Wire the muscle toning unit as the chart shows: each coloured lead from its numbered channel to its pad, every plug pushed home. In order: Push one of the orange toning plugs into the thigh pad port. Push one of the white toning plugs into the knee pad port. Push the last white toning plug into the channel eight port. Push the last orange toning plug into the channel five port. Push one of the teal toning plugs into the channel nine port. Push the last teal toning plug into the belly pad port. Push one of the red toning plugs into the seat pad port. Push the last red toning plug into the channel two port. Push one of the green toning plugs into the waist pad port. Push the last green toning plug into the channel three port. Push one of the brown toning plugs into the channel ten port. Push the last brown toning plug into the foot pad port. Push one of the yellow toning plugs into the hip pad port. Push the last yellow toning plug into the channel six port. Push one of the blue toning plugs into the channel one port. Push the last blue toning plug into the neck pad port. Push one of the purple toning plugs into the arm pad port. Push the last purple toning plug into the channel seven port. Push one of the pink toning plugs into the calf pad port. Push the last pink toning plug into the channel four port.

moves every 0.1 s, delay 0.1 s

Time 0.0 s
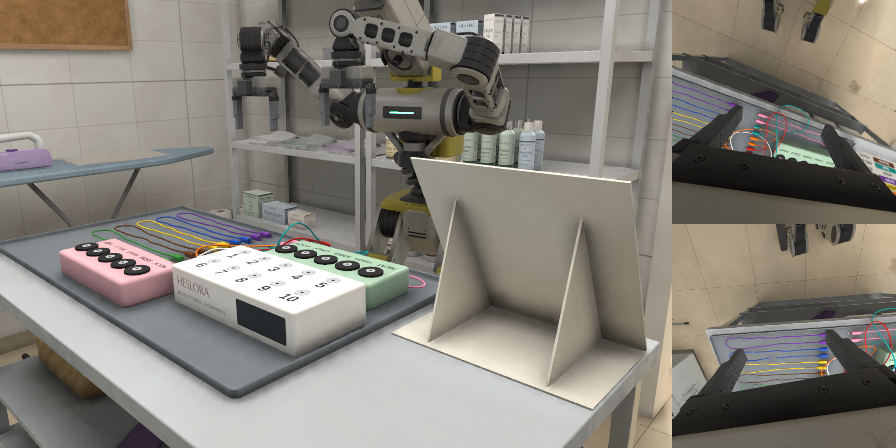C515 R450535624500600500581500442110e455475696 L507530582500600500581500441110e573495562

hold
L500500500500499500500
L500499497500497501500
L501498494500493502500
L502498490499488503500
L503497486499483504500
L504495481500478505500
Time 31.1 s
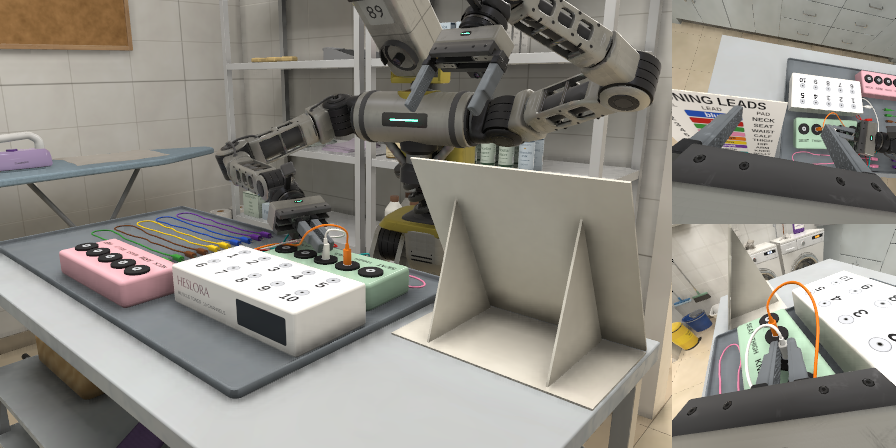C515 R495576499548537421415500448011e438552608 L538513465452579461437500578110e625505503

R500505501501500500500
R499512502502500500500
R499515502503500500500
R498516503
R499510502503500501500
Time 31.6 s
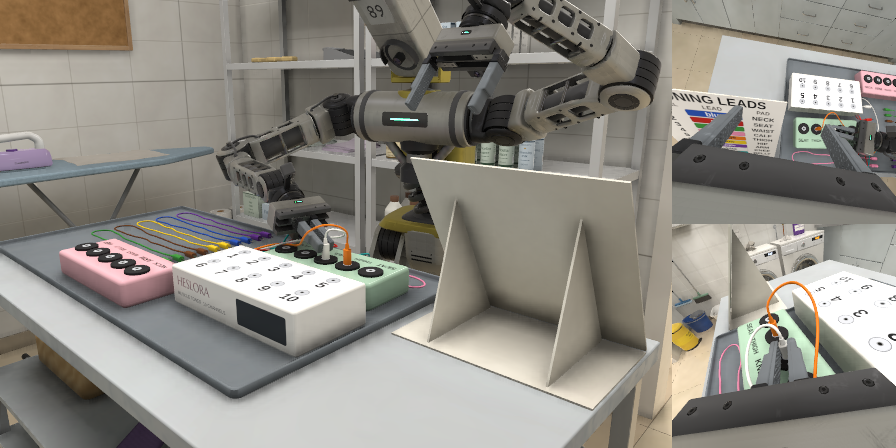C515 R495576499548537420415500448011e438552608 L538513466452579461437500578110e625505503

R500503501502500501510
R501502500501500500500
hold
hold
R499499501
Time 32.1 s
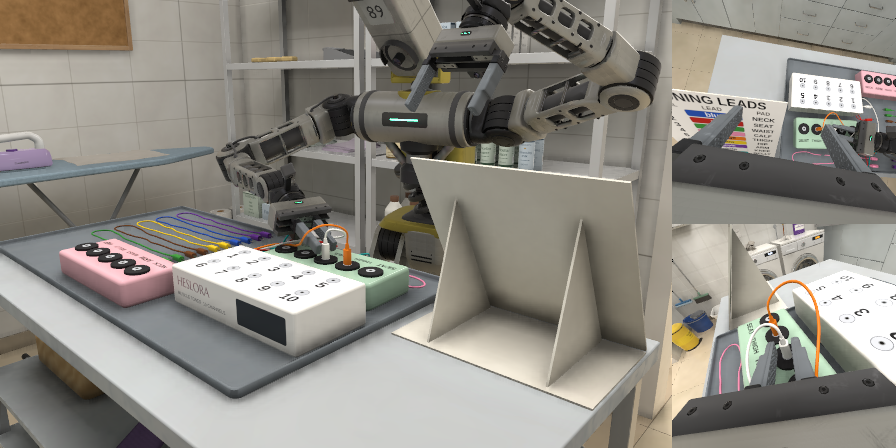C515 R495576499548537421415500448021e439553608 L538513465452579461437500578110e625505503

R495495508
R491488514501499501500
R486477516505498504500
R482466514511498507506
R477460510516497510500
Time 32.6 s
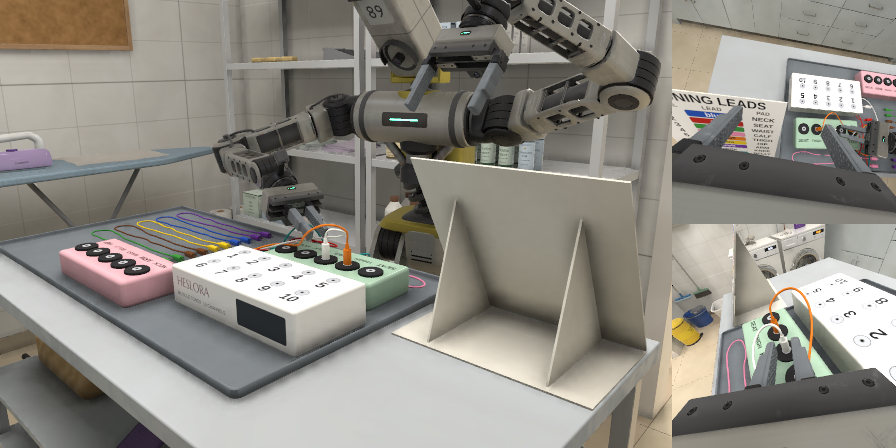C515 R490569504548543423415499447021e436549612 L538513465452579461437500578110e625505503

R473460507519496511500
R464469508520495513500
R455480509520495514500
R450489511520495514500
R449493511520495514500
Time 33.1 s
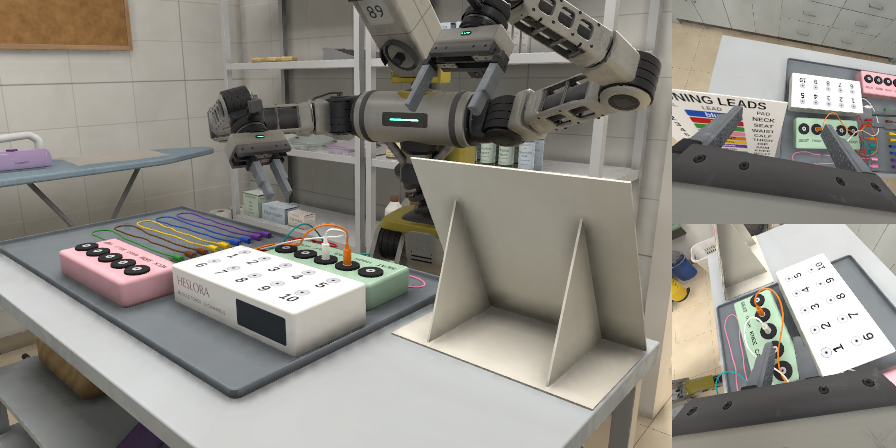C515 R471553508539575447420499440027e434529607 L538513465452579461437500578110e625505503

R446497511519496514500
R445502511519496515500
R445507511519496516500
R447512511519495516500
R454524510518496517500
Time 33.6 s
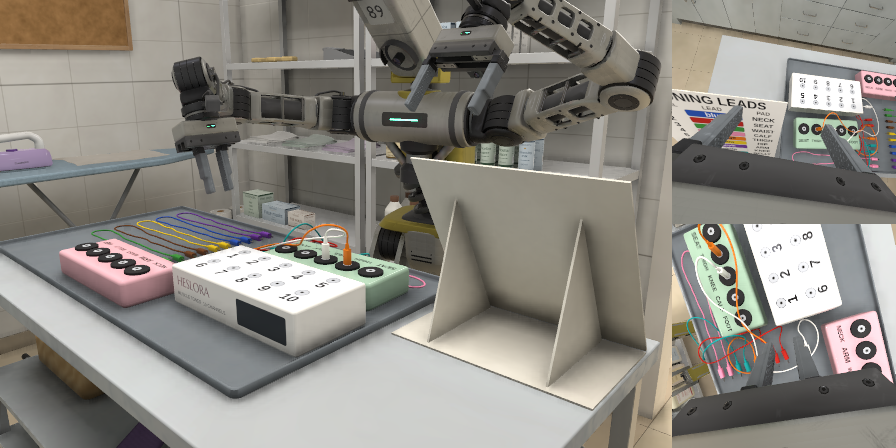C515 R443553514519596479425500434027e439518597 L538513465452579461437500578110e625505503

R463535508517496517500
R475536505514497514500
R486528502510498510500
R494516501505499506500
R498506500
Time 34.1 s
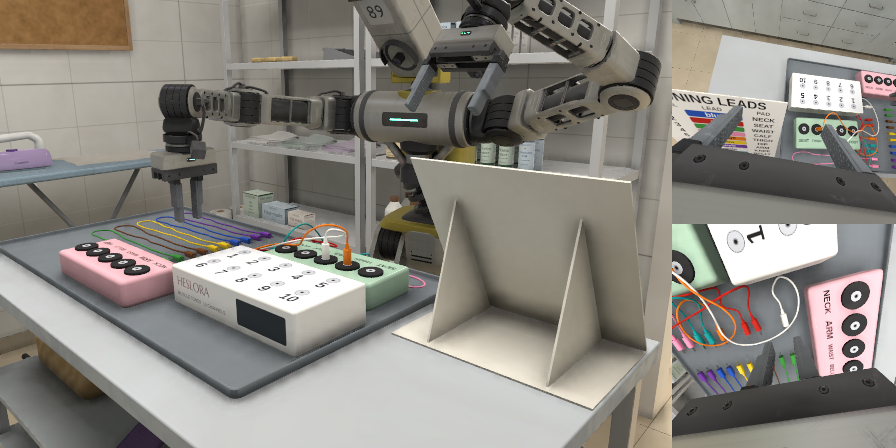C515 R429567517497600503429501429027e447518585 L538513465452579461437500578110e625505503

hold
hold
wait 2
R507515492503499508493
R513530486507499516500
R512539487511499518500
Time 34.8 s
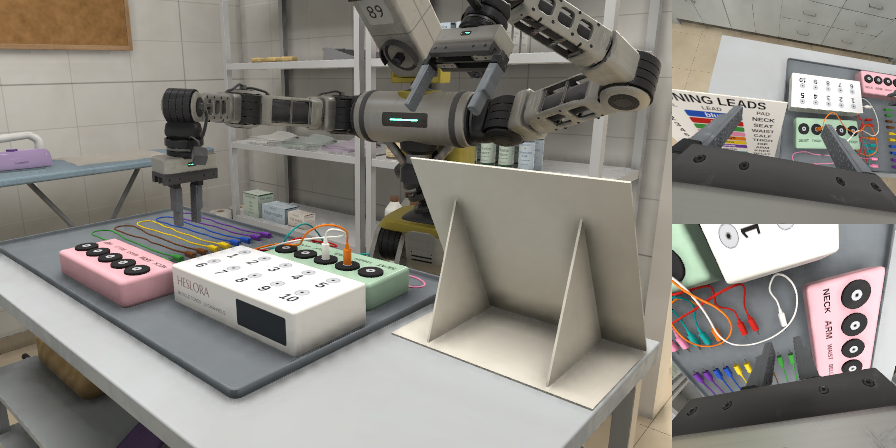C515 R430570516492600505429498429027e448519583 L538513466452579461437500578110e625505503

R505539494511500515500
R500536500509501510500
R497530503505501505500
R496522504502500502500
R496515505
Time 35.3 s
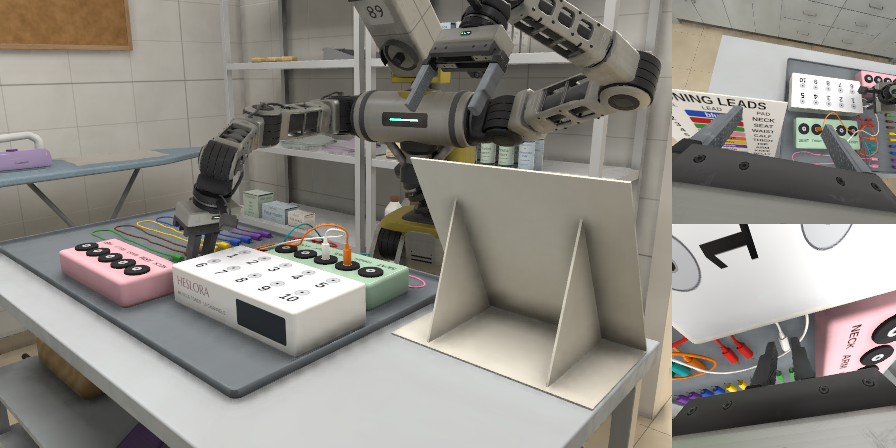C515 R433589513470593520431493428020e460529572 L538513465452579461437500578110e625505503

R496508504
R497505503
hold
R499501500500500500480
hold
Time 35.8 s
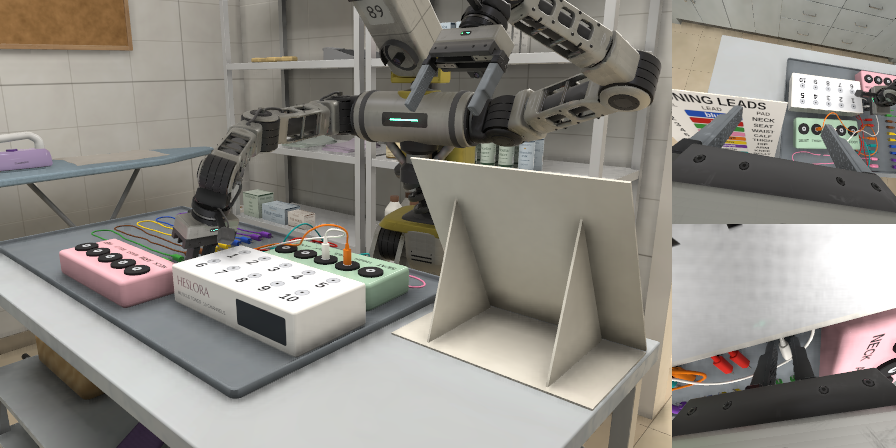C515 R431593515469593521431493428020e458531574 L538513465452579461437500578110e625505503

R500500500
hold
R501499499
R504497496499500500500
R508494493498500498500
R509485491495499495500
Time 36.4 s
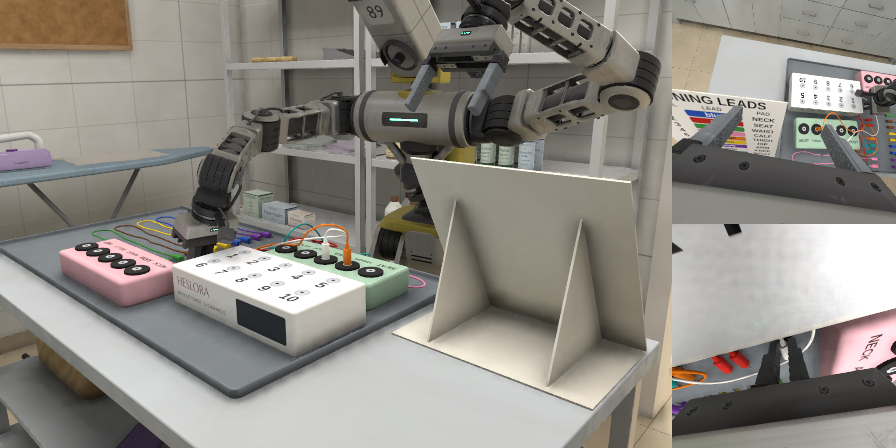C515 R431593514469593521431493428012e459531573 L538513465452579461437500578110e625505503

R509477491492499491500
R507469493488499488500
R506465494486500486500
R505463493486502486500
R507463490487505487500
